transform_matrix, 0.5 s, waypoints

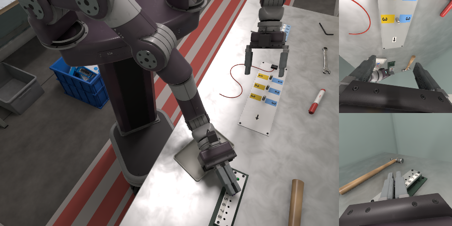R 576 71 67, 99 -6 -12, -6 -100 1, 7. L 318 348 152, 56 -29 -78, 77 54 35, 94. Camera 674 -161 691, -52 25 -82, 44 90 -1
right matrix: 0.121 -0.056 0.991 0.576 0.001 -0.998 -0.057 0.071 0.993 0.008 -0.121 0.067; gripper: 0.007
left matrix: -0.316 0.767 0.559 0.318 0.792 0.537 -0.290 0.348 -0.522 0.351 -0.777 0.152; gripper: 0.094

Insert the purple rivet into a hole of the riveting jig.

right matrix: 0.110 -0.055 0.992 0.575 -0.002 -0.998 -0.055 0.069 0.994 0.004 -0.110 0.063; gripper: 0.000
left matrix: -0.316 0.767 0.558 0.318 0.792 0.537 -0.290 0.348 -0.522 0.351 -0.778 0.152
